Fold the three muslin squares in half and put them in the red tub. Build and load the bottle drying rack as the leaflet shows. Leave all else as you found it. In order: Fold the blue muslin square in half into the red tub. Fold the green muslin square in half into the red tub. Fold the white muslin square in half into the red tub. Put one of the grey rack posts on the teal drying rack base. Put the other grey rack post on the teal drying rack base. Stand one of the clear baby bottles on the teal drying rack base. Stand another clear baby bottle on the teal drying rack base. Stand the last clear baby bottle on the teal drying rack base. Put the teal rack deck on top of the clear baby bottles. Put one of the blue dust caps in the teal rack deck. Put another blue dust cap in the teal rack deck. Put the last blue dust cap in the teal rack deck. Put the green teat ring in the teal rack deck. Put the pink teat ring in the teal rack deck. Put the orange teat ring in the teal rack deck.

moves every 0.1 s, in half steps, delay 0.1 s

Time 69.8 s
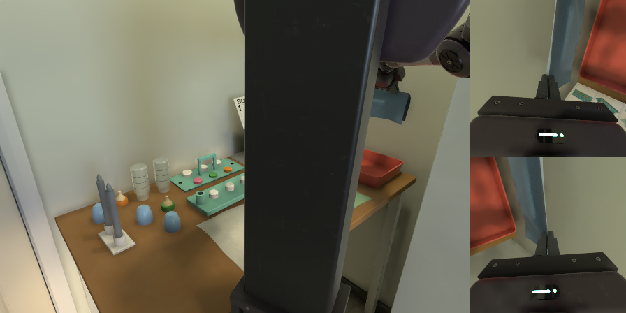C524 R642561523555570545555429544002e615514408 L617561554555571545445571455002e524507465

hold
hold
hold
hold
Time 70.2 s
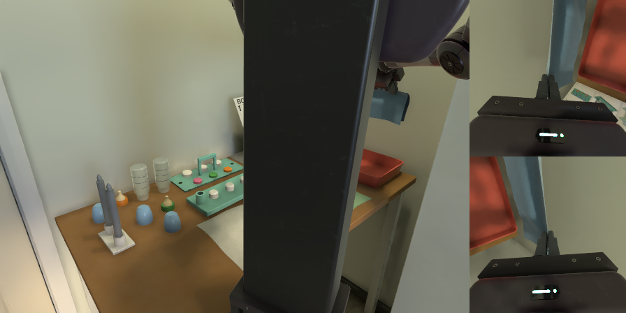C524 R641561523555570545555429544002e615514408 L616561553555571545445571456002e523508465

hold
hold
R499502496 L497500495
R499510496e492506509 L497510495e514502501
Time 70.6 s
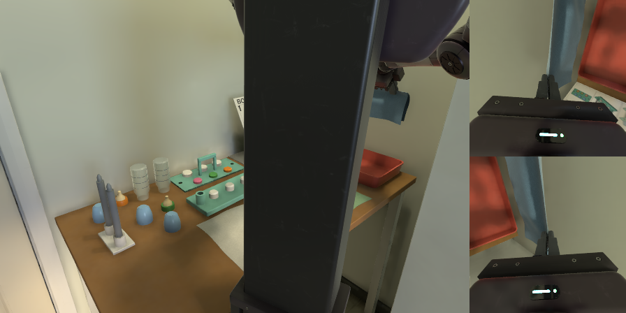C524 R641561523555570545555429544002e615514408 L616561553555571545445571456002e523508465

R499520496e494518509 L499520496e512516500
R501532496e494528507 L499532496e512526502
R503538496e494532509 L499538496e512528502
R501546496e492532509 L499546496e514528503
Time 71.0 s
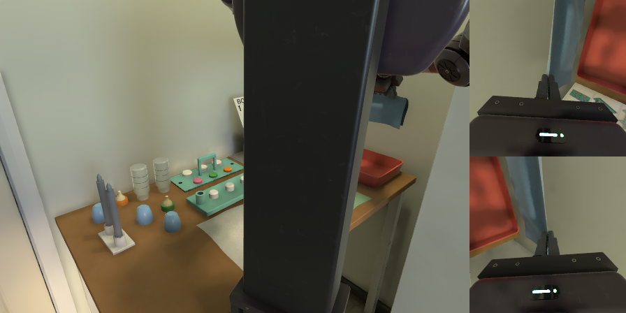C524 R641567523555570545555429544002e614519408 L616566553555571545445571456002e524513465

R499546494e492532509 L499544496e514526503
R499536494e494532507 L497534495e510528502
R499532496e494530507 L497532495e509528504
R501536496e494532509 L497536495e509526504
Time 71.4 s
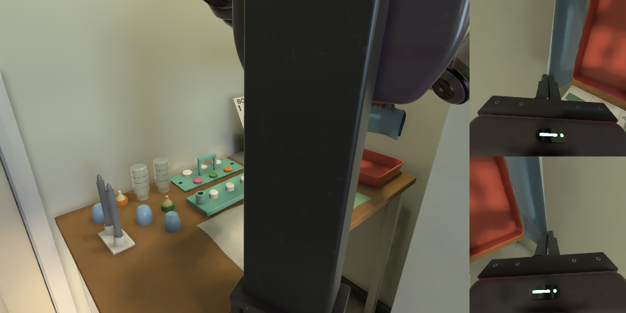C524 R641578523555570545555429544002e614530408 L616577553555571545445571456002e524524464

R501538496e494532509 L497538495e509528504
R501536496e496532507 L497534495e510528502
R501532496e496532507 L499532496e510528502
R501534494e496534507 L499534494e509528504
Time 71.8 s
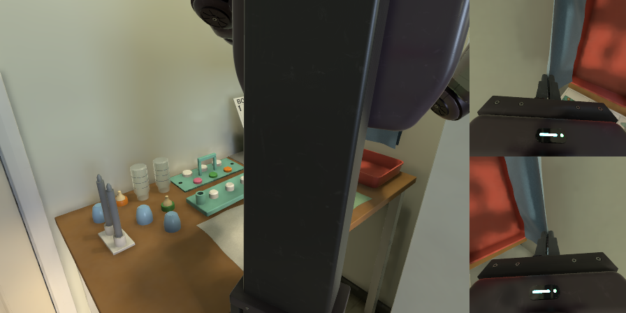C524 R641587523555570545555429544002e614539408 L616586553555571545445571456002e524533464

R499538494e494534507 L497536495e509528504
R499538496e494532507 L497536495e510528502
R501536496e494530509 L497536495e510528502
R501534496e494530507 L499534496e510528502
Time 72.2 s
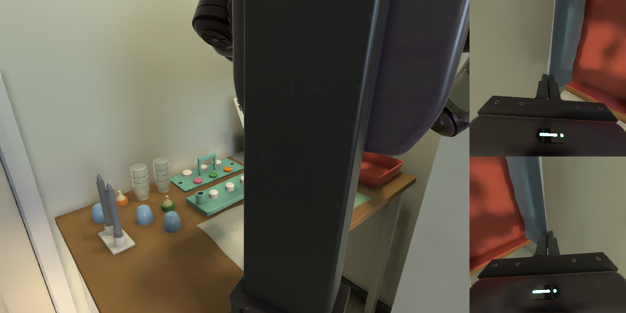C524 R641595523555570545555429544002e614547408 L616595553555571545445571456002e524541464

R499532496e496532507 L499532496e509528504
R501534496e496534507 L497534495e509528504
R501534496e494532507 L497534495e510530502
R499534496e494532507 L499534496e510528502
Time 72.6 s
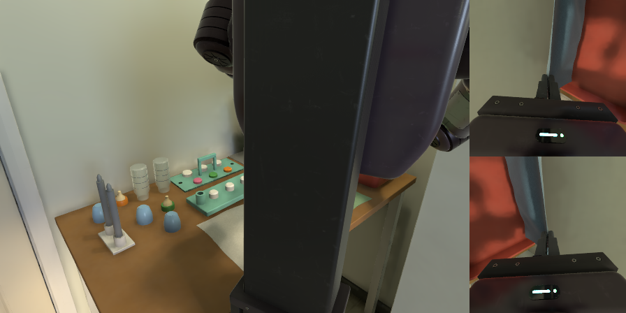C524 R641604523555570545555429544002e614556408 L616604553555571545445571456002e524550464

R499530496e497532505 L499528496e507528504
R501520496e499528506 L497518495e505526505
R501508496e499514506 L497508495e505512503
hold
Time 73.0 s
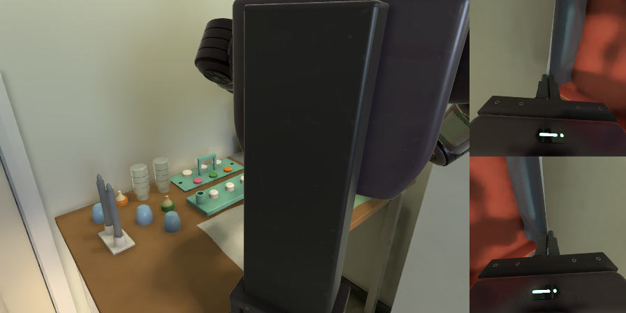C524 R641610523555570545555429544002e615563408 L616610553555571545445571456002e524557465

hold
hold
hold
hold
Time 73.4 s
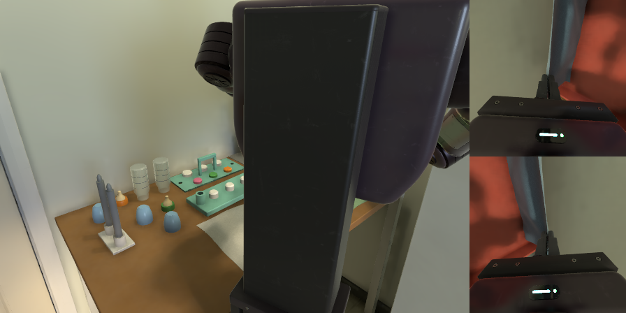C524 R641610523555570545555429544002e615563408 L616610553555571545445571456002e524557465

hold
hold
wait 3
R497500493 L495500495
R496502491 L494502491
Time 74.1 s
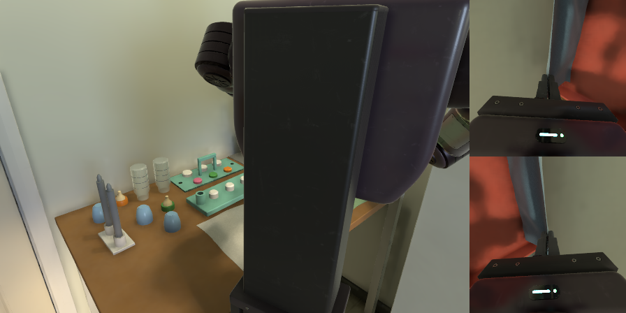C524 R641610523555570545555429544002e615563408 L616610553555571545445571456002e523557465

R490506488498500502500 L488504487498498502500
R487508483497500504500 L485510485
R484512480497500504500 L484514480498500502500
R484516480497500504500 L482518478495500503500
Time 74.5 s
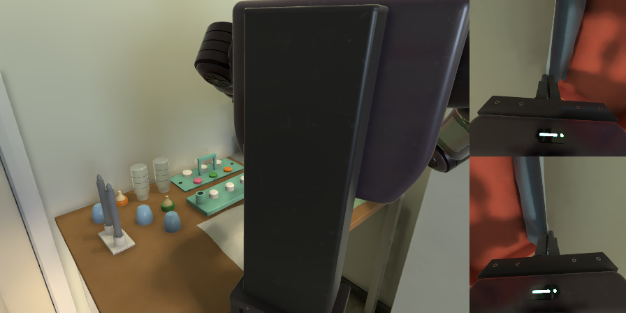C524 R638612520553572544556431546002e615565406 L613612550554572544444569454002e520561463

R486520481495498505500 L482520480495498505500
R486522481494498507500 L482522478494498507500
R486524479494498509500 L484522478494498509500
R486524481494498507500 L484524480494498509500
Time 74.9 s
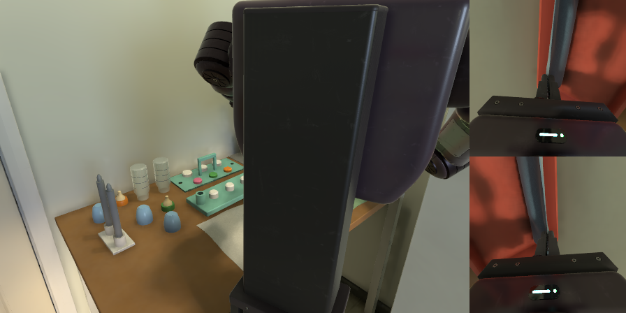C524 R635617517550576542558435549002e614567404 L610617546550576542442565451002e518563462

R488522481494498507500 L484524478494498507500
R486524481493498507500 L482524478494498507500
R486524481493498507500 L482522480493498507500
R486524481494498509500 L482522478492498509500
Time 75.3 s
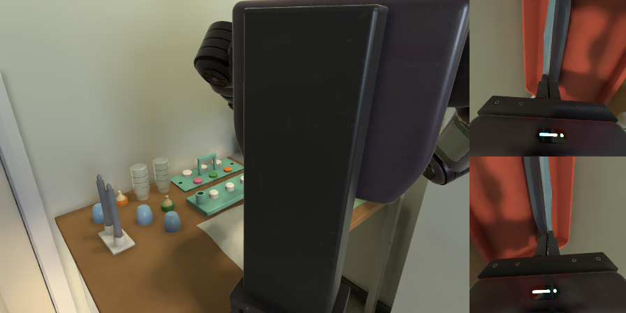C524 R631624513544581538561442554002e612570401 L606623542544581538439558446002e517566461

R486522481494498509500 L482524478492498509500
R486522481492498509500 L484522478492498509500
R486524481492498509500 L482522478492496509500
R486522481492498509500 L482522478492496509500
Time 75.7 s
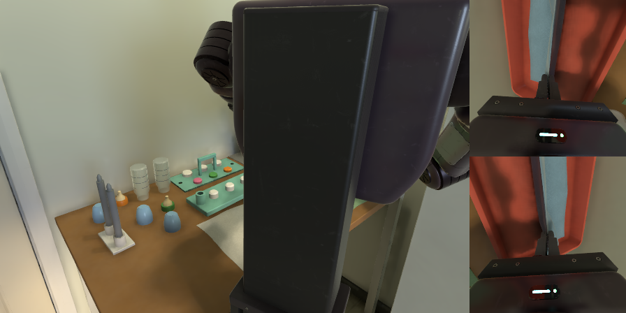C524 R628629509538586534564449557002e611572400 L602629538538586534437551442002e517567459

R487518483492496509500 L484520480492498509500
R489516485494498507500 L485516483494498507500
R492512488495498505500 L491510486497500505500
R496506491 L494506491497500504500
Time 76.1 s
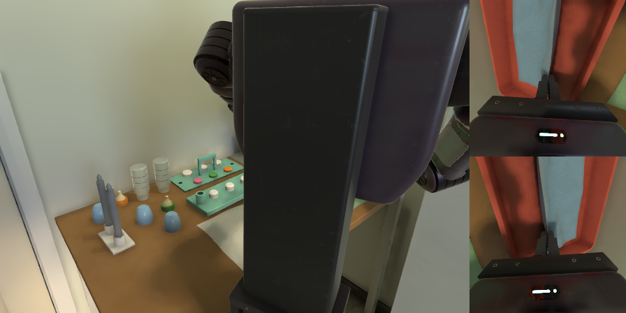C524 R626633506532590530565455561002e609574399 L599633534533589531435545439002e517568459

R499502494500500502500
hold
L498498498
hold
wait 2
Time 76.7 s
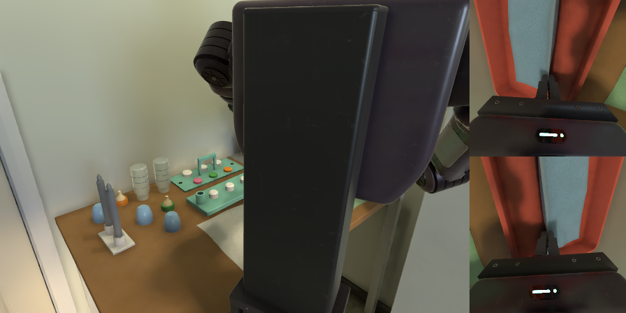C524 R626634506532590530566456561002e609574399 L599634534532590530435544438002e517568459

R500498498
R500498500
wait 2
R498496498500500500534 L499496496500500500534
hold
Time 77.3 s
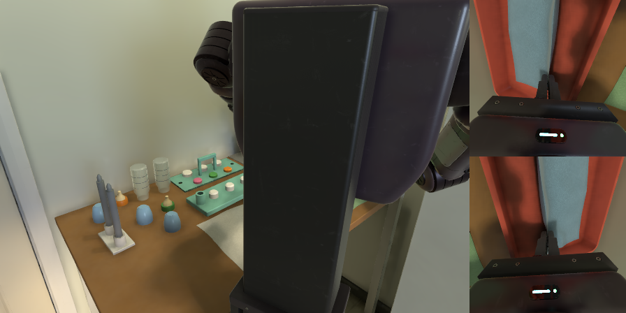C524 R625634506532590530566456561002e609573399 L599634534532590530435544438002e517568459

hold
hold
L500498498
hold
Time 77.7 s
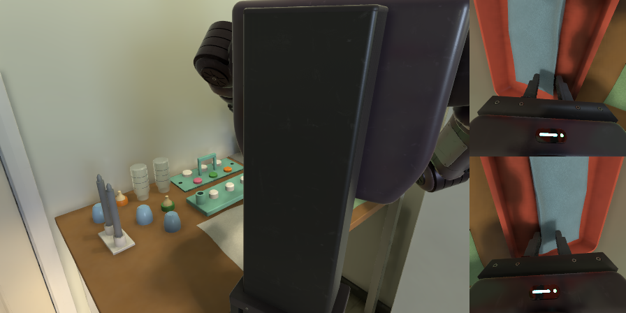C524 R625634506532590530566456561036e609573399 L599634534532590530435544438036e517568459

hold
hold
R501494496 L499494496
R501482496e497480505 L499482496e508480502
R501468496e496460507 L498466498e508460502
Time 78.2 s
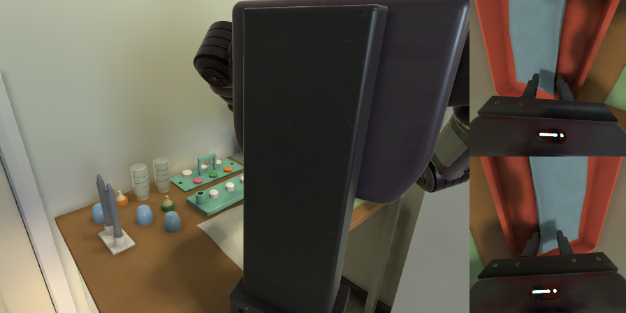C524 R626632506532590530566456562036e609572399 L599632534532590530435544438036e517567459

R498454498e498452508 L498452498e508450502
R499446496e499454506 L499446496e505452503
R501450496e499454506 L499450496e507454504
R500454498e498454508 L498452498e507452504
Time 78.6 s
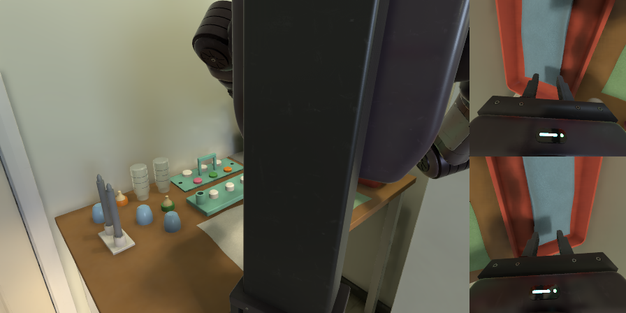C524 R625621506532590530566456562036e609563399 L599621534532590530435544438036e517557458

R500458498e498454508 L500458498e507452504
R500458498e498454508 L500458498e507452504
R501462496e498454508 L499462496e507452504
R501472496e496456509 L499472496e509454504
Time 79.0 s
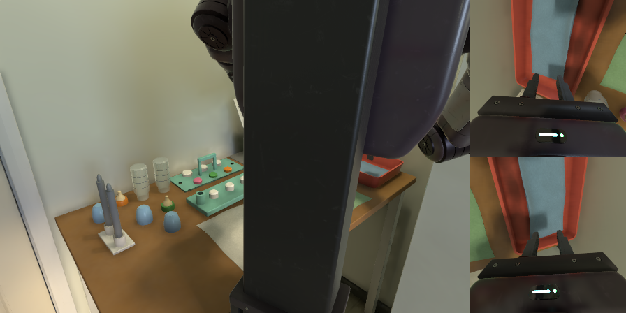C524 R625613506532590530566456561036e609556399 L599613534532590530435544438036e517550458

hold
hold
hold
hold
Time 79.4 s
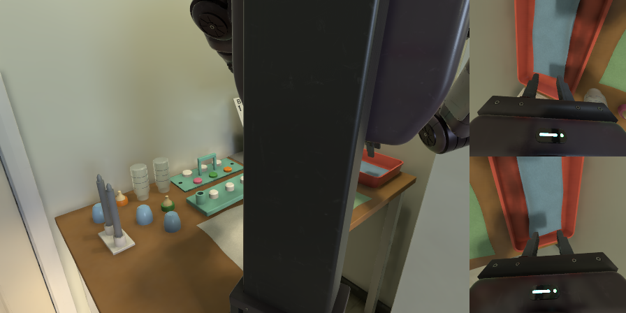C524 R625611506532590530566456562036e608551399 L599611534532590530435544438036e517545458

hold
R494498491 L494496491500500502500
R489500485498500502503 L487498485498500502503
R481500476495502503500 L478500477497500504500
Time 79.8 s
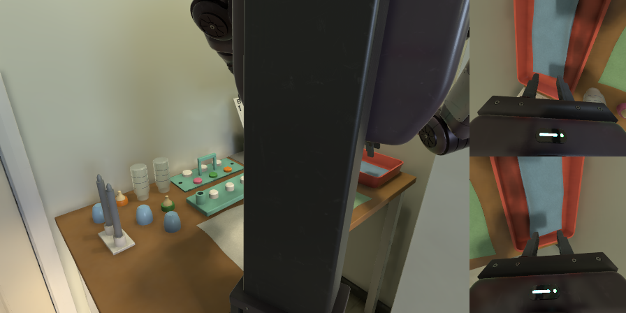C524 R625612505532590530566457562036e608551398 L598611533532590529434543438036e516546458

R470500465495502505505 L470502467494502507505
R459504453494502509500 L462502455492502509500
R451506443492502511504 L454504446492502511505
R445506438490502510500 L445508440489502512500
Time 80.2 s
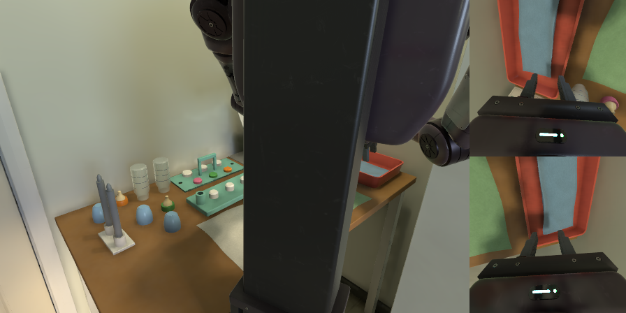C524 R615613495526593524569464563045e607557391 L589612524526593524431535437046e510552454

R440508435487502512503 L442510437487504512503
R440514435487502514500 L442516437489504512500
R442520435487504514503 L443520437489502514500
R442526435487504514500 L443526437487502516500e500522461
